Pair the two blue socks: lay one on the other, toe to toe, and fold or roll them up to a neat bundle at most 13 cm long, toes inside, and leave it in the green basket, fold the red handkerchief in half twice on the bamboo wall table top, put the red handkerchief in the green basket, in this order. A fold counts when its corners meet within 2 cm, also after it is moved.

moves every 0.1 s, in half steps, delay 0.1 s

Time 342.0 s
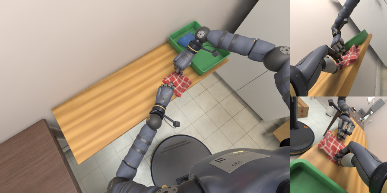C570 R549678353494600494430492430000t516545624i525549625m506545625r490543556l478542551e627613330 L534678328529568567473573437005t515463624i524443625m506443625r490460566l479461559e472669212

hold
hold
L502500504489500505500
R500502500 L502502506478500509500t500502500
L499502507480500508500
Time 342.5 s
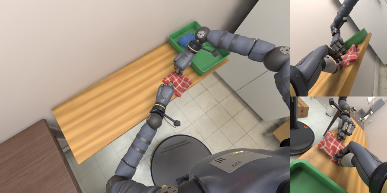C570 R549678353494600494429492430000t516545624i525549625m506545625r490543556l478542551e626613330 L534678328527572563472569433005t515463624i524443625m506443625r490460566l479461559e471668214

R500502500 L496502506487500505500
L492502507493500505500t499504501
L489502511
L488502513
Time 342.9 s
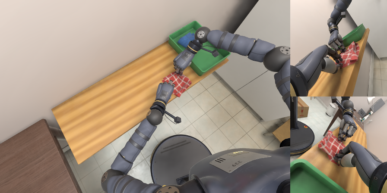C570 R549679353494600494430492430000t516545624i525549625m506545625r490543556l478542551e627613330 L533678329524579557469562428004t516462624i524443625m506443625r490460566l479461559e467665220

L489502515t498505501
L489502515
L488502513t498506502
hold
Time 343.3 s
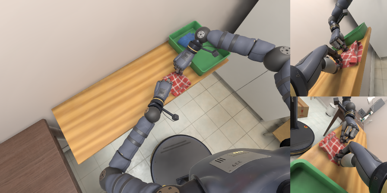C570 R549679353494600494429492430000t516545624i525549625m506545625r490543556l478542551e627613330 L530678332524579557469562428005t515462624i524443625m506443625r490460566l479461559e465663222

L497504503t498506502
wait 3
Lt498507501
L498504505
L496504510
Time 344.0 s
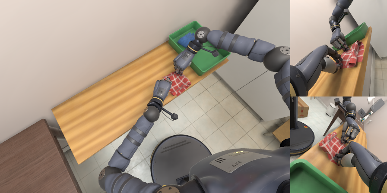C570 R549679353494600494429492430000t516545624i525549625m506545625r490543556l478542551e627613330 L530678333524579557469562428005t515463624i524443625m506443625r490460566l479461559e464662223

L493506514
L491506515
L491506515
L491504515
